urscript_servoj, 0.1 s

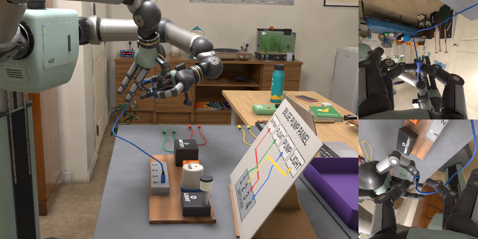R joints 129 39 -117 102 -57 43 -72, 525 -115 293, -7 43 -90, -60 -74 -31, 34, tips 0 -27 145, 23 103 129, 0 25 146, -23 102 130. L joints 94 15 -103 65 -35 77 -43, 523 -101 259, -62 -73 -30, 76 -65 1, 5, tips 0 13 128, 23 -78 145, 0 -9 131, -23 -78 145. Torso joints 695. Base. Camera 953 -1317 551, -26 92 -28, 96 28 3
servoj([2.2487, 0.6883, -2.0420, 1.7741, -1.0013, 0.7566, -1.2481]) # right
rq_move(187) # right
set_thumb([0.000, -0.027, 0.145]) # right
set_index([0.023, 0.103, 0.129]) # right
set_middle([0.000, 0.025, 0.146]) # right
set_ring([-0.023, 0.102, 0.130]) # right
servoj([1.6418, 0.2592, -1.8013, 1.1294, -0.6090, 1.3392, -0.7474]) # left
rq_move(245) # left
set_thumb([0.000, 0.013, 0.128]) # left
set_index([0.023, -0.078, 0.145]) # left
set_middle([0.000, -0.009, 0.131]) # left
set_ring([-0.023, -0.078, 0.145]) # left
set_torso([0.695])
set_base([0.000, 0.000, 0.0000])

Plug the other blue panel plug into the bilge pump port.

servoj([2.2225, 0.6888, -2.0434, 1.7951, -0.9724, 0.7119, -1.2238]) # right
rq_move(205) # right
set_thumb([0.000, -0.022, 0.145]) # right
set_middle([0.000, 0.020, 0.146]) # right
set_ring([-0.023, 0.103, 0.129]) # right
rq_move(255) # left
set_thumb([0.000, -0.003, 0.116]) # left
set_middle([0.000, 0.019, 0.107]) # left
set_base([0.000, 0.000, 0.0002])
